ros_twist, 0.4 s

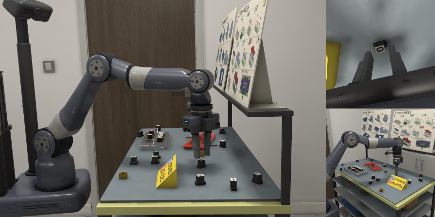R 569 -283 56, 0 0 -100, 88 47 0, 31. Base. Camera 351 -1225 342, 11 98 -15, 99 -11 -4

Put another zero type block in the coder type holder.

twist: {linear: {x: -0.001, y: -0.001, z: -0.017}, angular: {x: 0.00, y: 0.00, z: 0.00}}
gripper: {position: 0.031}
cmd_vel: {linear: {x: 0.000, y: 0.000}, angular: {z: 0.000}}
